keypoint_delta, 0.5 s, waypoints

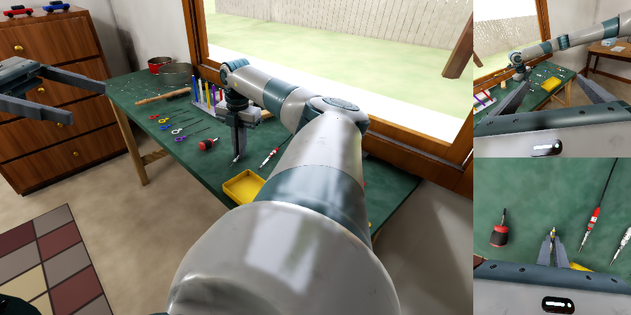R -14 498 659, 0 100 -1, 86 0 -51, 8. L -313 211 471, 94 33 -4, -3 -3 -100, 128. Camera 516, -3 62 79, 100 5 0

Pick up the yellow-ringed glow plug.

R500505500480500510519500490 L500500500500500500500500500
